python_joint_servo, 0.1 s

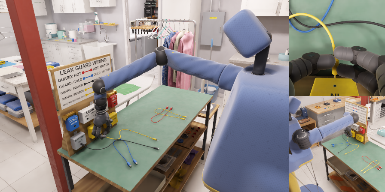R joints 100 9 -113 80 -70 10 72, 856 70 73, 5 0 -100, -1 100 0, 0, tips 0 -14 160, 15 4 161, -15 11 161. Torso joints 692. Base. Camera -22 801 843, 54 -74 -40, -81 -58 -2
arm.servo_j([1.744, 0.151, -1.965, 1.399, -1.215, 0.176, 1.253])
arm.gripper.move(0.000)
arm.move_thumb(0.000, -0.014, 0.160)
arm.move_index(0.015, 0.004, 0.161)
arm.move_middle(-0.015, 0.011, 0.161)
torso.move(0.692)
base.move(0.000, 0.000, 0.000)

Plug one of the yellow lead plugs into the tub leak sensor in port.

arm.move_thumb(0.000, 0.007, 0.145)
arm.move_index(0.015, -0.013, 0.150)
arm.move_middle(-0.015, -0.007, 0.150)
